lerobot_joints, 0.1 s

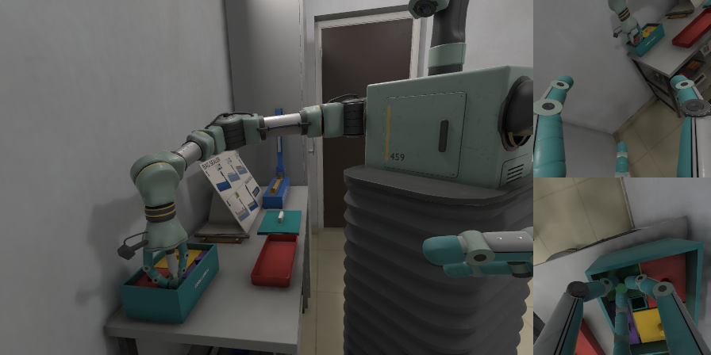R joints 88 33 -103 73 -113 89 -80, 596 -240 928, 1 2 -100, 4 -100 -2, 11, tips 0 -14 146, 12 6 145, -11 6 145. L joints 7 55 15 131 -108 79 -137, 428 251 1112, 53 -73 -43, -83 -55 -10, 142, tips 0 82 147, 71 -41 147, -71 -41 147. Torso joints 424. Base. Camera 656 328 1279, -47 -85 -24, -86 50 -6
{"right_j1.pos": 88.1, "right_j2.pos": 33.3, "right_j3.pos": -102.7, "right_j4.pos": 72.7, "right_j5.pos": -113.5, "right_j6.pos": 89.4, "right_j7.pos": -79.7, "right_grip.pos": 8, "right_thumb_x.pos": 0.0, "right_thumb_y.pos": -13.9, "right_thumb_z.pos": 145.9, "right_index_x.pos": 11.6, "right_index_y.pos": 6.2, "right_index_z.pos": 145.5, "right_middle_x.pos": -11.5, "right_middle_y.pos": 5.9, "right_middle_z.pos": 145.3, "left_j1.pos": 7.0, "left_j2.pos": 54.5, "left_j3.pos": 14.9, "left_j4.pos": 131.0, "left_j5.pos": -107.9, "left_j6.pos": 78.8, "left_j7.pos": -137.0, "left_grip.pos": 100, "left_thumb_x.pos": 0.0, "left_thumb_y.pos": 82.0, "left_thumb_z.pos": 146.6, "left_index_x.pos": 71.1, "left_index_y.pos": -41.0, "left_index_z.pos": 146.5, "left_middle_x.pos": -71.1, "left_middle_y.pos": -41.0, "left_middle_z.pos": 146.5, "t1.pos": 423.6, "forward.pos": 0.0, "left.pos": 0.0, "turn_left.pos": 0.0}

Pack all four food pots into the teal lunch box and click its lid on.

{"right_j1.pos": 88.0, "right_j2.pos": 33.4, "right_j3.pos": -102.7, "right_j4.pos": 72.8, "right_j5.pos": -113.5, "right_j6.pos": 89.3, "right_j7.pos": -79.5, "right_grip.pos": 0, "right_thumb_x.pos": 0.0, "right_thumb_y.pos": -8.9, "right_thumb_z.pos": 143.9, "right_index_x.pos": 7.6, "right_index_y.pos": 2.2, "right_index_z.pos": 143.5, "right_middle_x.pos": -7.5, "right_middle_y.pos": 2.9, "right_middle_z.pos": 143.3, "left_j1.pos": 7.0, "left_j2.pos": 54.5, "left_j3.pos": 14.9, "left_j4.pos": 131.0, "left_j5.pos": -107.9, "left_j6.pos": 78.8, "left_j7.pos": -137.0, "left_grip.pos": 100, "left_thumb_x.pos": 0.0, "left_thumb_y.pos": 82.0, "left_thumb_z.pos": 146.6, "left_index_x.pos": 71.1, "left_index_y.pos": -41.0, "left_index_z.pos": 146.5, "left_middle_x.pos": -71.1, "left_middle_y.pos": -41.0, "left_middle_z.pos": 146.5, "t1.pos": 423.6, "forward.pos": 0.1, "left.pos": 0.2, "turn_left.pos": 0.0}
